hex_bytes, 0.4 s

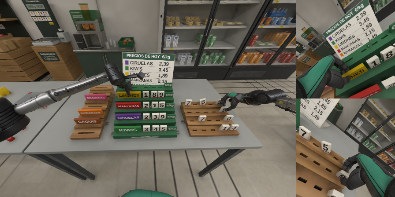R 462 451 422, -2 100 7, 0 -7 100, 22, tips 15 28 124, 24 65 125, 7 65 125, -10 40 66, -21 39 59. L -115 369 467, 3 100 9, 6 9 -99, 7, tips 15 -36 124, 24 -57 126, 7 -58 125, -10 -43 55, -22 -42 51. Base. Head 6 38. Camera 543, 0 67 74, 100 1 0

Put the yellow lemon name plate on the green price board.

7ED80982081C7E281BD937FE82E7FF8007CC8008007BF8008008008008008008008037FC7ED800800800FFF7F28A383C80C7AA81F80C7C1817800800800800800800800800800800800
